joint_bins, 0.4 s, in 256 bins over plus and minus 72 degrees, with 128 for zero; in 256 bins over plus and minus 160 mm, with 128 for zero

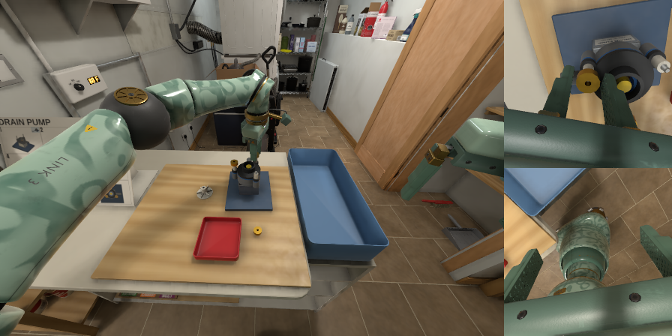R joints 138 62 -100 122 -106 124 -143, 382 -267 284, 0 0 -100, -32 -95 0, 110. L joints 111 3 -110 44 -101 102 -95, 641 77 154, 1 1 -100, -98 20 -1, 31. Torso joints 270. Camera 178 14 493, 75 12 -65, 16 -99 0

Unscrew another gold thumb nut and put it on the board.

128 128 128 128 128 128 128 255 129 127 125 128 131 127 48 73 128
